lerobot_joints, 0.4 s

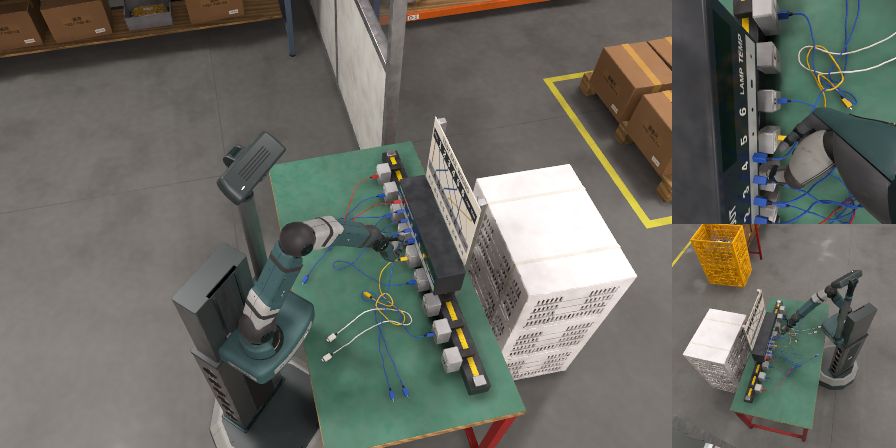R joints -72 25 111 13 158, 253 575 197, 7 92 -38, 19 -39 -90, 14, tips 15 26 124, 15 67 125, 6 43 73. Torso joints 628. Base. Camera 722 -526 1874, -34 50 -80, 84 54 -2
{"j1.pos": -71.5, "j2.pos": 25.0, "j3.pos": 110.6, "j4.pos": 12.5, "j5.pos": 157.8, "grip.pos": 14, "thumb_x.pos": 15.2, "thumb_y.pos": 26.5, "thumb_z.pos": 124.0, "index_x.pos": 15.0, "index_y.pos": 67.3, "index_z.pos": 125.0, "middle_x.pos": 6.5, "middle_y.pos": 42.8, "middle_z.pos": 73.4, "t1.pos": 628.3, "forward.pos": 0.0, "left.pos": 0.0, "turn_left.pos": 0.0}

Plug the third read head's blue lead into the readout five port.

{"j1.pos": -71.7, "j2.pos": 23.8, "j3.pos": 111.4, "j4.pos": 13.0, "j5.pos": 157.9, "grip.pos": 14, "thumb_x.pos": 15.4, "thumb_y.pos": 26.6, "thumb_z.pos": 124.0, "index_x.pos": 15.1, "index_y.pos": 67.7, "index_z.pos": 124.9, "middle_x.pos": 6.4, "middle_y.pos": 43.3, "middle_z.pos": 73.2, "t1.pos": 628.3, "forward.pos": 0.0, "left.pos": 0.0, "turn_left.pos": 0.0}
